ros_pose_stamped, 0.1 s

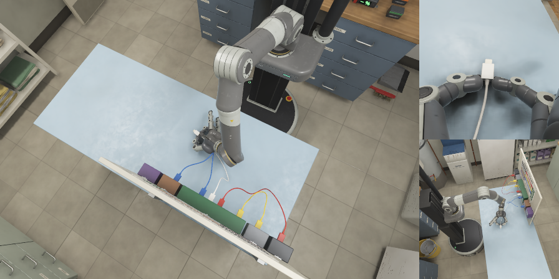R 523 -177 16, -23 -75 -62, -97 18 15, 13, tips 0 -22 158, 30 119 162, 0 14 159, -30 120 161. Base. Camera 822 112 1162, -25 -19 -95, -46 88 -6
pose: {position: {x: 0.5233, y: -0.1774, z: 0.0163}, orientation: {x: 0.600, y: -0.669, z: 0.227, w: 0.375}}
gripper: {position: 0.0126}
thumb: {thumb_x: 0.0000, thumb_y: -0.0216, thumb_z: 0.1576}
index: {index_x: 0.0303, index_y: 0.1190, index_z: 0.1620}
middle: {middle_x: 0.0000, middle_y: 0.0143, middle_z: 0.1589}
ring: {ring_x: -0.0303, ring_y: 0.1196, ring_z: 0.1615}
base: {forward: 0.0000, left: 0.0000, turn_left: 0.000}

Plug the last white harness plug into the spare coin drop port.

pose: {position: {x: 0.5254, y: -0.1781, z: 0.0379}, orientation: {x: 0.618, y: -0.652, z: 0.238, w: 0.368}}
gripper: {position: 0.0000}
thumb: {thumb_x: 0.0000, thumb_y: -0.0156, thumb_z: 0.1541}
index: {index_x: 0.0303, index_y: 0.1111, index_z: 0.1679}
middle: {middle_x: 0.0000, middle_y: 0.0058, middle_z: 0.1549}
ring: {ring_x: -0.0303, ring_y: 0.1116, ring_z: 0.1675}
